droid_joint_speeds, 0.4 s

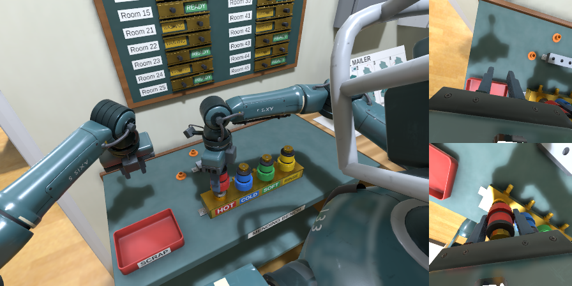R joints 101 0 -91 81 -78 91 -147, 418 85 104, -1 1 -100, 74 -67 -1, 53. L joints 110 62 -94 109 -93 86 -129, 494 291 161, 37 2 -93, 6 -100 0, 30. Torso joints 266. Base. Camera 7 243 552, 76 -28 -59, -39 -92 -7

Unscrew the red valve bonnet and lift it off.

[0.19, 0.29, 0.12, -0.01, 0.16, 0.23, 0.29, 0.60, -0.01, -0.14, 0.03, 0.16, -0.01, 0.03, 0.30, 0.73, 0.000, 0.000, 0.000, 0.000]
